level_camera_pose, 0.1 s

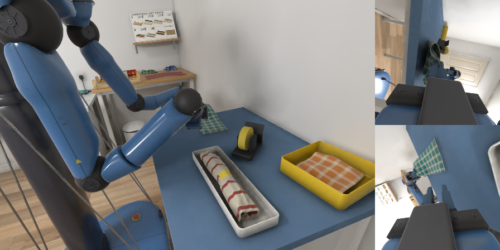R 6 289 655, 9 59 80, -6 81 -59, 23. L 39 342 966, 50 16 -85, 6 -99 -14, 3. Base. Camera 397, -4 42 91, 100 10 0
R502572414509559580494581441023 L510585492550516415506401486003 B500500500

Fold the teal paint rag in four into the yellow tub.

L511581490554522419510402481000
